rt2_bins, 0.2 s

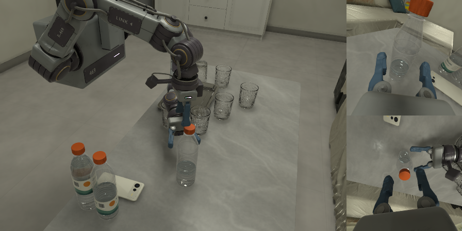R 456 -209 265, 0 0 -100, -57 82 0, 49. L 451 -165 131, 54 -81 -21, -83 -55 -1, 72. Base. Camera 649 -804 701, -28 77 -58, 93 37 3

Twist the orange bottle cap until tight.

0 111 119 133 128 127 154 81 120 139 131 128 128 128 0 128 128 128
